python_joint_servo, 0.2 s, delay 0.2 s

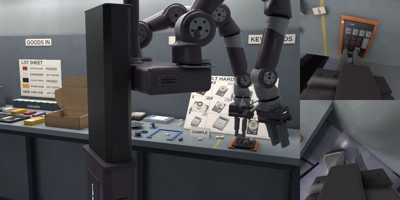R joints 20 30 50 111 -1 -30 -18, 340 -288 953, 30 -9 -95, -3 -100 9, 28. L joints -30 64 13 87 -1 17 70, 421 -19 907, -1 1 -100, 63 -78 -1, 17. Torso joints 884. Base. Camera -491 -983 1245, 45 88 -15, 89 -46 0
right.servo_j([0.345, 0.532, 0.864, 1.943, -0.022, -0.519, -0.313])
right.gripper.move(0.028)
left.servo_j([-0.523, 1.115, 0.223, 1.511, -0.016, 0.300, 1.223])
left.gripper.move(0.017)
torso.move(0.884)
base.move(0.000, 0.000, 0.000)

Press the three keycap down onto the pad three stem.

right.servo_j([0.345, 0.547, 0.870, 1.931, -0.015, -0.528, -0.317])
left.servo_j([-0.527, 1.130, 0.220, 1.495, -0.004, 0.307, 1.220])
left.gripper.move(0.012)
